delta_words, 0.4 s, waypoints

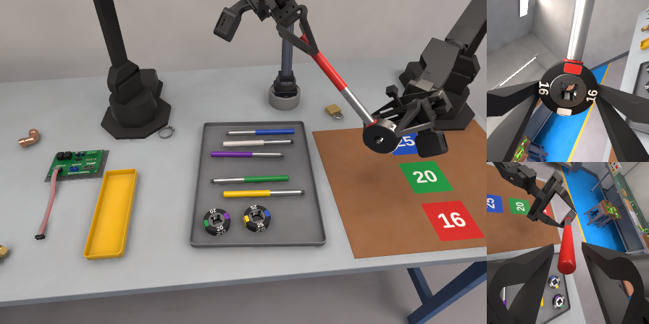R 107 277 498, 58 63 -52, -15 -54 -83, 35. L 237 390 400, -67 -4 -74, -52 74 43, 59. Camera 647, -2 75 67, 100 2 0

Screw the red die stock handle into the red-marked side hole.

R up 2 near 2 tipnear 28 ccw 29 tipleft 24 open 13 L right 0 tipaway 0 close 10
